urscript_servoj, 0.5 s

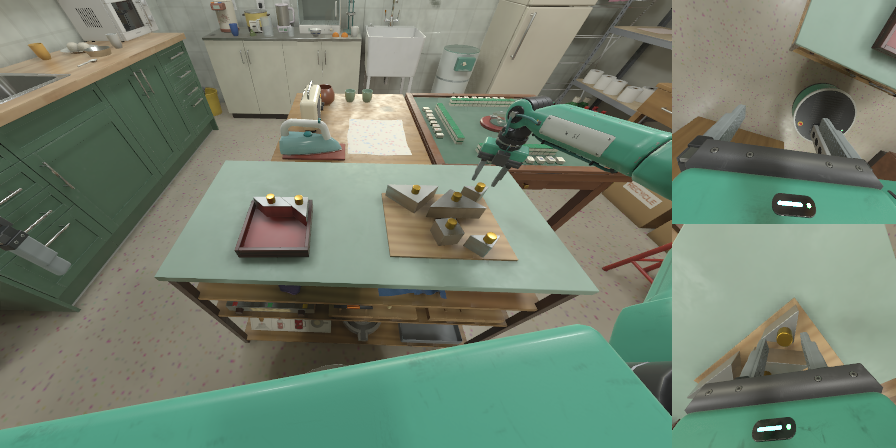R joints 97 65 -104 73 -84 83 -133, 627 -574 100, 1 1 -100, -64 -77 -2, 48. L joints 103 91 -79 127 -75 109 -141, 369 445 250, 0 0 -100, 0 -100 0, 110. Torso joints 547. Base. Camera 130 -12 555, 64 -10 -76, -15 -99 0
servoj([1.7000, 1.1381, -1.8119, 1.2787, -1.4701, 1.4557, -2.3144]) # right
rq_move(144) # right
servoj([1.8020, 1.5814, -1.3851, 2.2233, -1.3116, 1.9002, -2.4562]) # left
rq_move(0) # left
set_torso([0.547])
set_base([0.000, 0.000, 0.0000])

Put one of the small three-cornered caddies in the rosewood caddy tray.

servoj([1.6947, 1.1348, -1.8667, 1.2893, -1.4648, 1.3972, -2.3048]) # right
set_base([0.000, 0.000, -0.0001])
